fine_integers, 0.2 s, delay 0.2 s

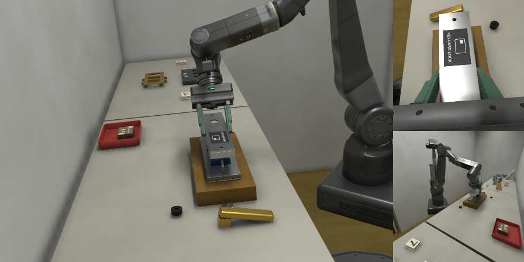R 339 378 971, -44 50 -74, 75 66 0, 58. Base. Camera -263 1185 1394, 59 -71 -39, -79 -61 -9
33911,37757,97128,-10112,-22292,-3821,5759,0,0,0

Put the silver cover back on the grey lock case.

34020,37756,96087,-10116,-22273,-3812,4762,1,-2,0
